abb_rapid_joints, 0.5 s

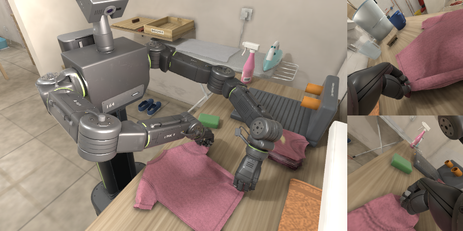R joints 94 8 -111 96 97 -31 -8, 410 150 22, 0 3 -100, -3 100 3, 0, tips 13 40 101, 18 46 105, 3 47 104, -11 43 103, -23 46 92. L joints 81 22 -83 56 106 -67 -53, 627 85 43, -2 8 -100, -17 98 8, 0, tips 14 -37 103, 18 -49 106, 3 -44 104, -11 -41 102, -23 -42 92. Torso joints 705. Base. Camera 769 -354 647, -56 55 -62, 70 71 0
T_ROB_R: MoveAbsJ [94.1,7.6,-110.6,95.6,97.4,-31.2,-8.3], vmax, fine, tool0;
T_ROB_R: g_MoveTo 0.0;
T_ROB_R: Set_thumb [13.0,40.4,100.9];
T_ROB_R: Set_index [17.6,46.2,104.5];
T_ROB_R: Set_middle [3.3,46.8,103.8];
T_ROB_R: Set_ring [-10.7,43.4,102.6];
T_ROB_R: Set_little [-23.0,45.6,92.0];
T_ROB_L: MoveAbsJ [81.1,22.5,-83.3,55.6,106.4,-66.9,-52.9], vmax, fine, tool0;
T_ROB_L: g_MoveTo 0.0;
T_ROB_L: Set_thumb [14.0,-37.1,102.6];
T_ROB_L: Set_index [17.8,-48.7,106.0];
T_ROB_L: Set_middle [3.4,-44.4,104.3];
T_ROB_L: Set_ring [-10.8,-41.2,102.3];
T_ROB_L: Set_little [-23.0,-42.5,91.8];
Set_torso [705.3];
Set_base [0.0,0.0,0.0];

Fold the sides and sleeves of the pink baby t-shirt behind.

T_ROB_R: MoveAbsJ [95.0,13.9,-106.9,100.9,99.3,-31.0,-10.9], vmax, fine, tool0;
T_ROB_R: g_MoveTo 0.5;
T_ROB_R: Set_thumb [14.3,45.9,98.4];
T_ROB_R: Set_index [16.8,40.4,101.8];
T_ROB_R: Set_middle [3.5,44.8,102.9];
T_ROB_R: Set_ring [-10.7,43.2,102.5];
T_ROB_R: Set_little [-23.0,44.6,92.0];
T_ROB_L: MoveAbsJ [81.8,22.7,-83.2,56.2,106.1,-67.4,-52.3], vmax, fine, tool0;
T_ROB_L: Set_thumb [15.0,-49.2,97.5];
T_ROB_L: Set_index [17.0,-35.9,101.1];
T_ROB_L: Set_middle [3.5,-41.4,103.3];
T_ROB_L: Set_ring [-10.8,-40.2,102.3];
T_ROB_L: Set_little [-23.0,-41.5,91.8];
